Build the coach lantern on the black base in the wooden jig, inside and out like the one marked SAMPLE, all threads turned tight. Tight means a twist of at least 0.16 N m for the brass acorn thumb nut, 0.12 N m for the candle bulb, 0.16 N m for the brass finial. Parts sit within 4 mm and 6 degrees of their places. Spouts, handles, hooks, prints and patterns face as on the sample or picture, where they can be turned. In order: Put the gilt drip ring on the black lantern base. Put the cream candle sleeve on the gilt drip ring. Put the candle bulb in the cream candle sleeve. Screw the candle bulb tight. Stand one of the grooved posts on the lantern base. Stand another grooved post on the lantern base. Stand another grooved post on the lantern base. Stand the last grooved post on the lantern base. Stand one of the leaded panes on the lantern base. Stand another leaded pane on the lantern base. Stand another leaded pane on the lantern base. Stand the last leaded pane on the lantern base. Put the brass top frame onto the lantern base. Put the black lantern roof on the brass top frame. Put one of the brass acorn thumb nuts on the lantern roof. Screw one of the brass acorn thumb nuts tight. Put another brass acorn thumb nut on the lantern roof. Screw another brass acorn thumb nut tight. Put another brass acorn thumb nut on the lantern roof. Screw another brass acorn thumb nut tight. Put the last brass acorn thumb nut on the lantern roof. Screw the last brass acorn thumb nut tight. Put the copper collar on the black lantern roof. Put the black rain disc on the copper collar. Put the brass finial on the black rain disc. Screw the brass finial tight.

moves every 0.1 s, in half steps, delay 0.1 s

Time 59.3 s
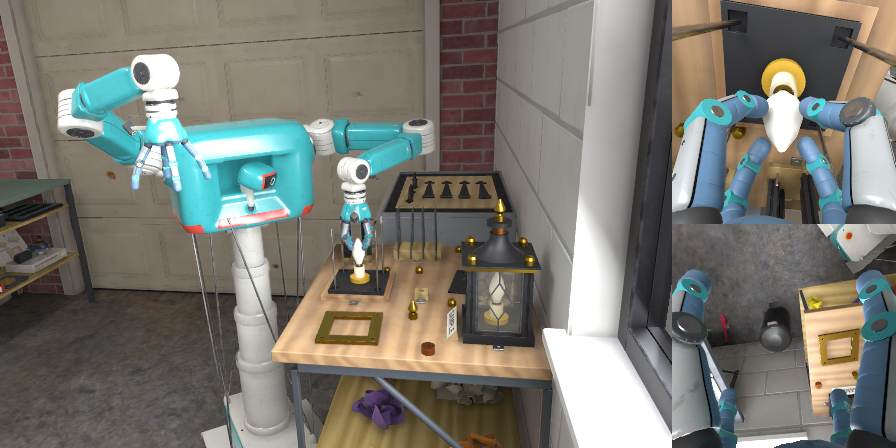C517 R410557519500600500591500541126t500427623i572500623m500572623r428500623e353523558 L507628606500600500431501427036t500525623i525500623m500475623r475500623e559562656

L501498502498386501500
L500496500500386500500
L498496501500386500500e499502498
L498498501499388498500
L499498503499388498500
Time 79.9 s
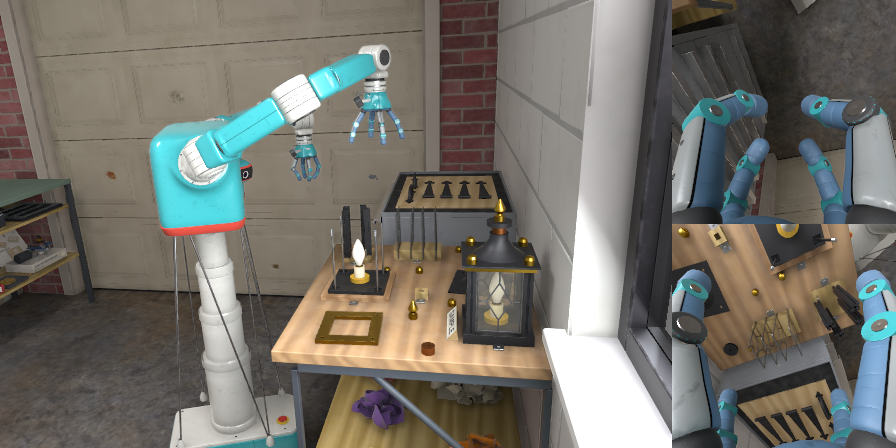C517 R525557626500600500484500599126t500427623i572500623m500572623r428500623e474524580 L466607741500600500405500468041t500527623i526500623m500473623r473500623e429550803

R485524517500486500500t500512500i488500500m500488500r512500500
R477542530500480500500t500511500i489500500m500489500r511500500
R469556541500476500500t500509499i490500499m500490499r510500499
R464566548500472500500t500506500i490500500m500490500r510500500
R462568552500472500500t500505500i489500500m500489500r511500500
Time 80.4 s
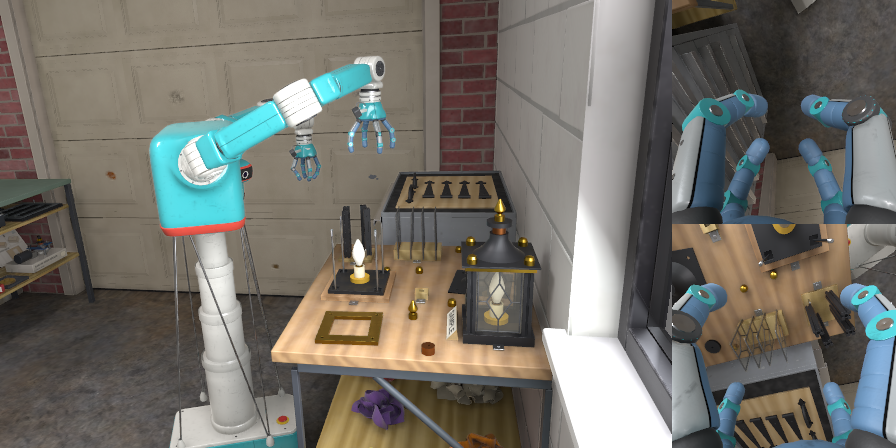C517 R521566632500600500471500596106t500440623i560500624m500560624r440500624e475527578 L466607741500600500405500468041t500527623i526500623m500473623r473500623e429550803

R462570552500474500500t500505500i488500500m500488500r512500500
R462572552500474500500t500506500i489500500m500489500r511500500
R460572550502474499500t500508500i489500500m500489500r511500500
R460572550502474499500t500508500i488500500m500488500r512500500
R462570552500472500500t500509500i488500500m500488500r512500500
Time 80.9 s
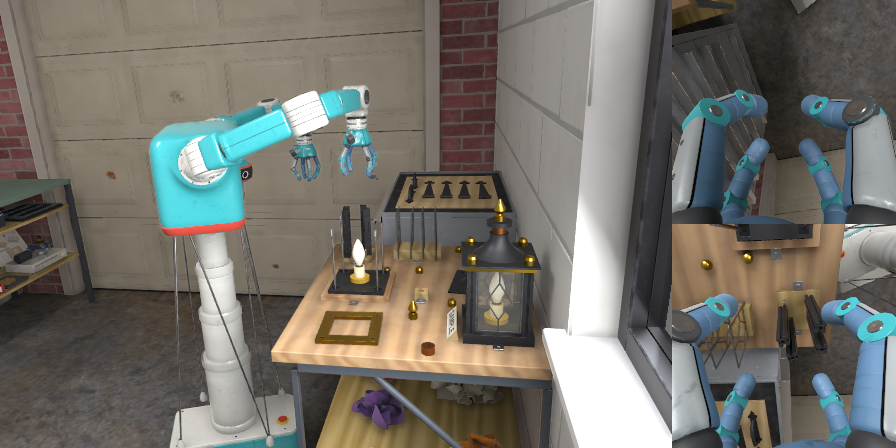C517 R511586646500600500448500585081t500449623i544500623m500544623r456500623e479534581 L466607741500600500405500468041t500527623i526500623m500473623r473500623e429550803

R462570552500472500500t500508500i488500500m500488500r512500500
R464566548500474500500t500511500i487500500m500487500r513500500 L498498501
R469558541500476500500t500512500i488500500m500488500r512500500
R476542531500478500500t500512500i494500500m500494500r506500500
R483526521500484500500t500513500i495500500m500495500r505500500
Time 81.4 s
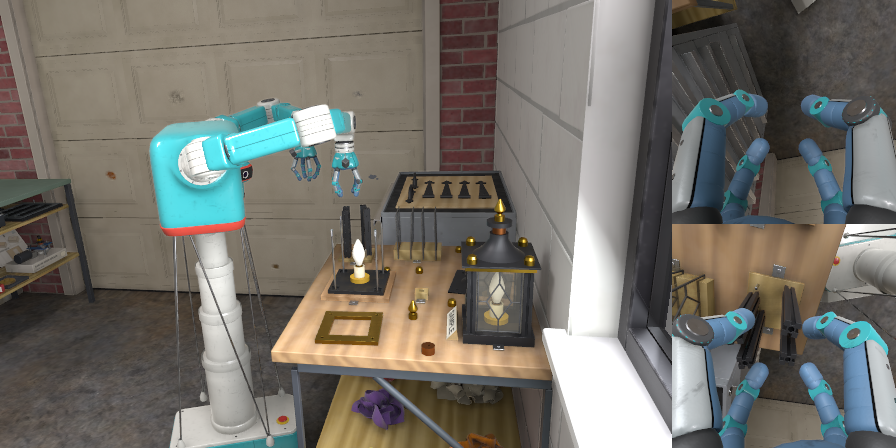C517 R502604659500600500428500570049t500464623i526500624m500526624r474500624e484542590 L466607741500600500405500468041t500527623i526500623m500473623r473500623e429550803

R490512510500490500500t500503499i494500498m500494498r506500498
Rt500511495i480500491m500480491r520500491
Rt500503499i498500499m500498499r502500499
Rt500511497i489500495m500489495r511500495
Rt500498503i510500504m500510504r490500504
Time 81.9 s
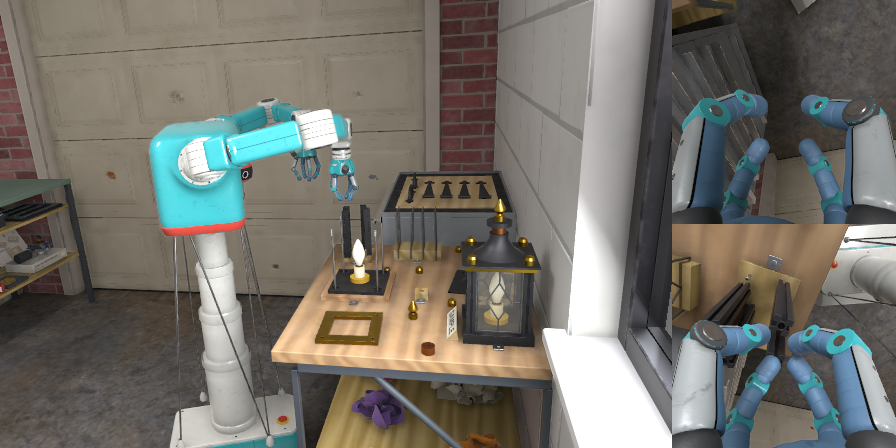C517 R500608662500600499423500563020t500478621i512500619m500512619r488500619e484544592 L466607741500600500405500468041t500527623i526500623m500473623r473500623e429550803

Rt500500501i501500501m500501501r499500501
R499494498t500497503i509500504m500509504r491500504
Rt500499501
R497494500
hold
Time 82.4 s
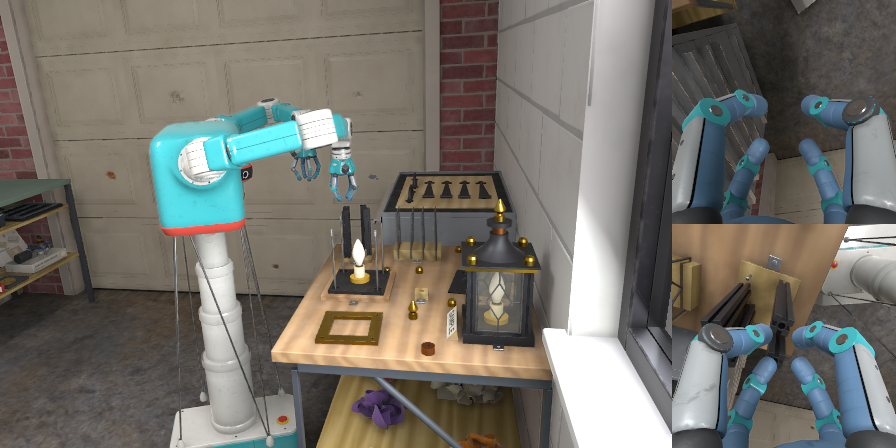C517 R500608661500600499423500564027t500478623i519500623m500519623r481500623e484544592 L466607741500600500405500468041t500527623i526500623m500473623r473500623e429550803

hold
Ri501500500m500501500r499500500
R499508498
R502524496
R503540498
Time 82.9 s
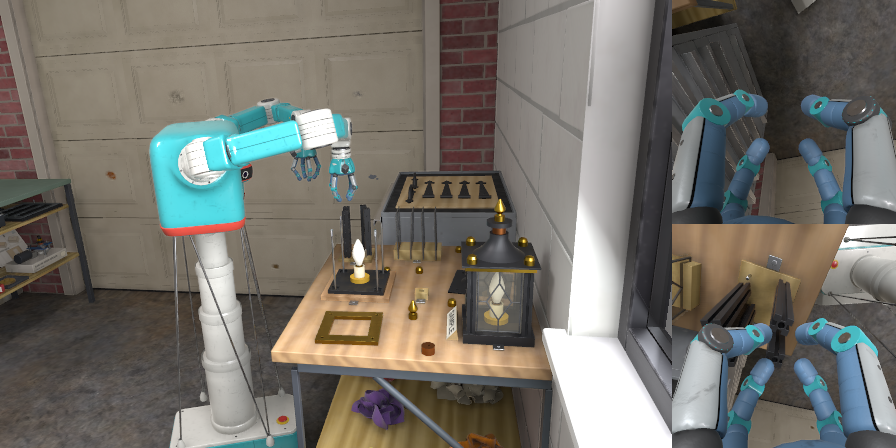C517 R500608661500600499423500564030t500478623i521500623m500521623r479500623e484544592 L466607741500600500405500468041t500527623i526500623m500473623r473500623e429550803

R502548499
R499546498
R499532498502500499500
R497516500
R497504500
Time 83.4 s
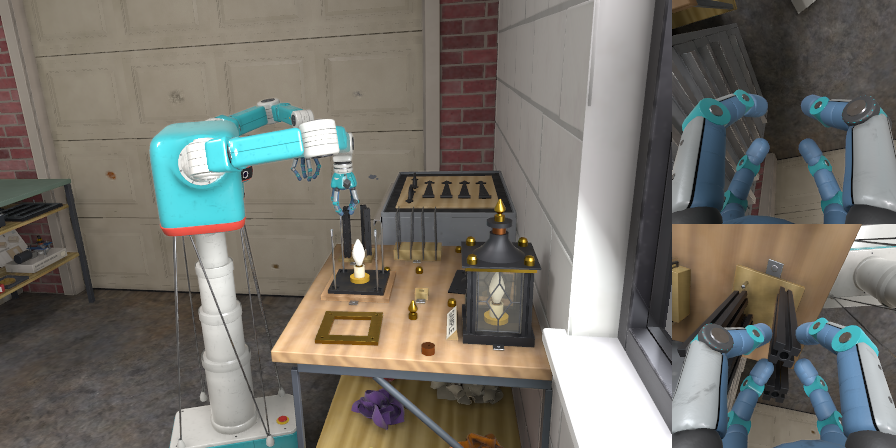C517 R501620661500600500423500564030t500478623i522500623m500522623r478500623e486551592 L466607741500600500405500468041t500527623i526500623m500473623r473500623e429550803

hold
hold
Rt500505500i495500500m500495500r505500500
hold
Rt500505500i495500500m500495500r505500500
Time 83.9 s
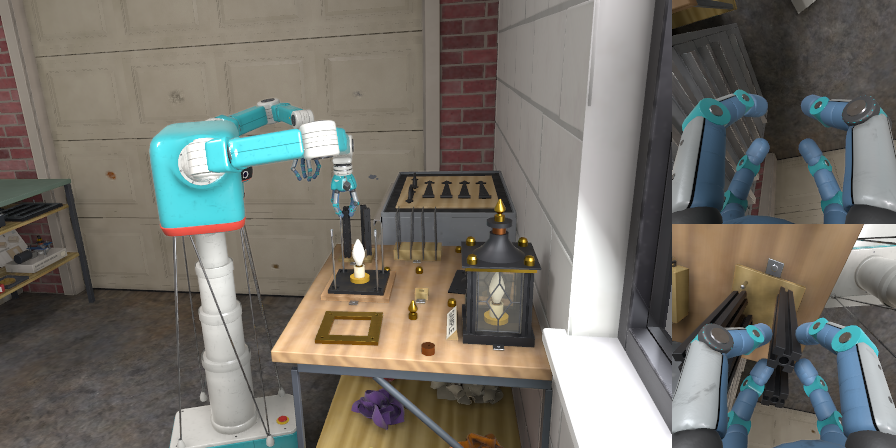C517 R501621661500600500423500563028t500479623i521500623m500521623r479500623e486551592 L466607741500600500405500468041t500527623i526500623m500473623r473500623e429550803

Rt500505500i494500500m500494500r506500500
Rt500506500i494500500m500494500r506500500
Rt500500499i499500500m500499500r506500500
Rt500509495i487500493m500487493r512500493
Rt500517489i475500484m500476484r523500484
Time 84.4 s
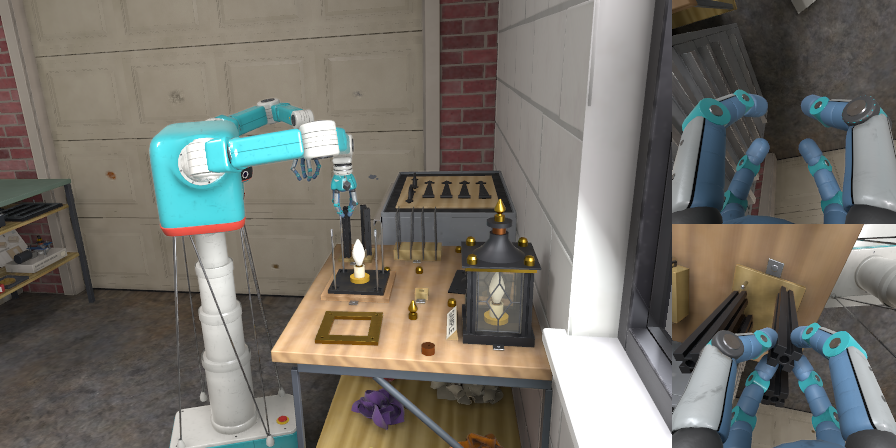C517 R501621661501600500423500563019t500484624i517500625m500516625r485500625e486551592 L466607741500600500405500468041t500527623i526500623m500473623r473500623e429550803

R499496498t500518490i475500484m500476484r523500484
R499482498t500518490i474500483m500475484r524500484
R499464498t500519489i472500481m500473482r527500482
R499446498500500500500t500521486i470500478m500470478r530500478
R499430498502498499500t500521487e492458496
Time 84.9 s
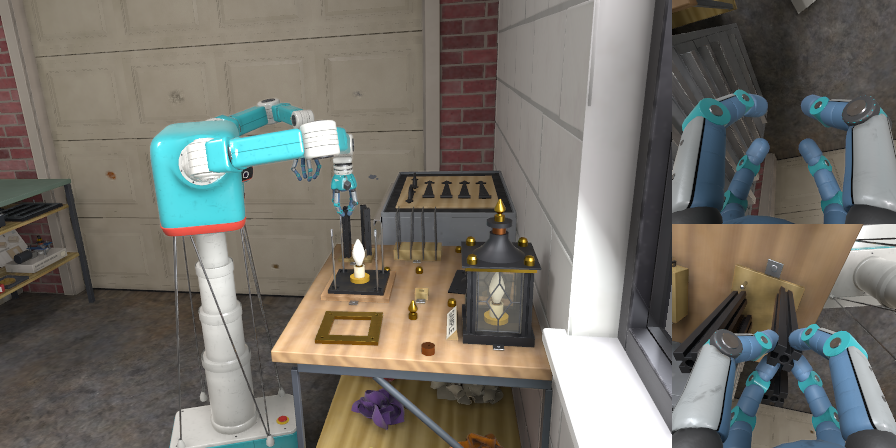C517 R501620661500600500422500563015t500486623i515500623m500515623r486500623e486550592 L466607741500600500405500468041t500527623i526500623m500473623r473500623e429550803

R502416489502494499500t500516489i472500479m500472479r528500479
R503434475500490500500t500511494i479500485m500480486r521500484
R511450459500488500500t500493506i505500505m500506505r496500504
R514456442500486500500t500495505i503500504m500504505r498500504
R518454424500486500500t500497504i501500503m500502504
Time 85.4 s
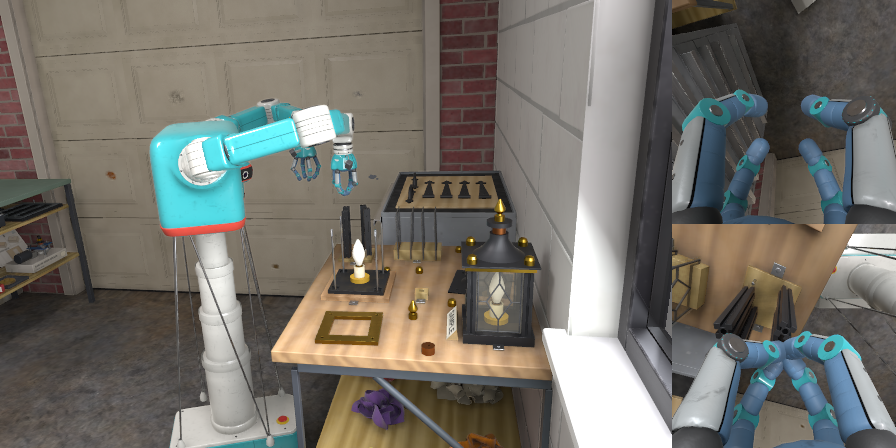C517 R502603656500600500418500558000t500494619i507500620m500506619r493500620e483541587 L466607741500600500405500468041t500527623i526500623m500473623r473500623e429550803

R521454411500486500500t500502502i497500501m500498502r504500501
R522458410499486498500t500504500i496500500m500496500r505500500
R512474443t500505500i495500500m500494500r506500500
Rt500503499i496500498m500496498r504500498
R498496501t500505497i493500496m500492495r508500495
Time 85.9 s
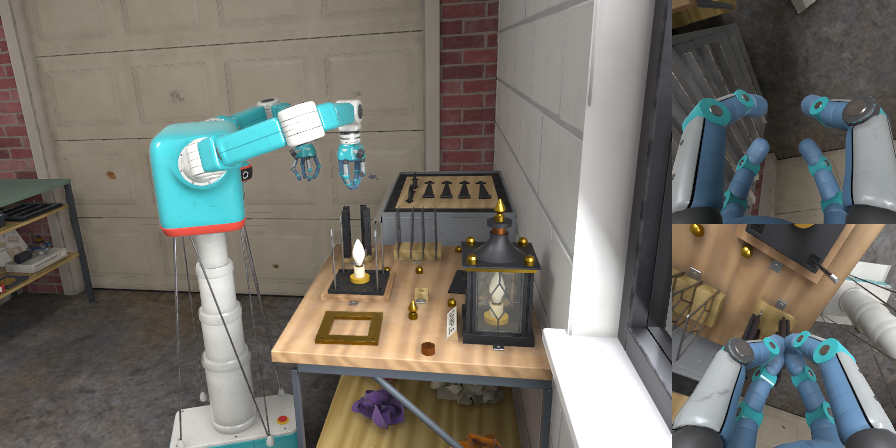C517 R507593636501600501412501548002t500492624i508500624m500508624r492500625e476538571 L466607741500600500405500468041t500527623i526500623m500473623r473500623e429550803

R500498503498500501500t500506497i492500496m500491495r509500495
Rm500492496
hold
hold
R496504508500504500500t500502498i496500497m500496497r504500497
